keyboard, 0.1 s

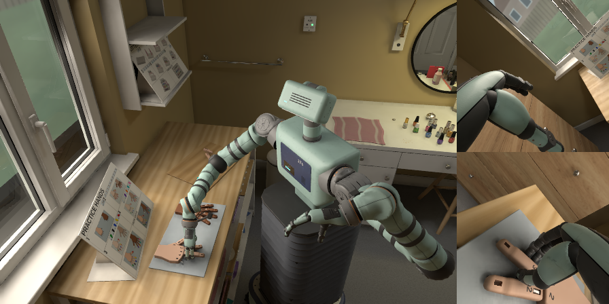R -178 1127 887, 0 100 0, -13 0 -99, 22, tips 13 22 104, 18 56 105, 3 57 106. L 175 681 586, -42 91 -2, 91 42 4, 81, tips 13 10 103, 18 -89 104, 3 -90 105. Base. Camera 1930, -2 58 82, 100 3 0

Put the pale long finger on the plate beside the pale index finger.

R> r7 w1 z3
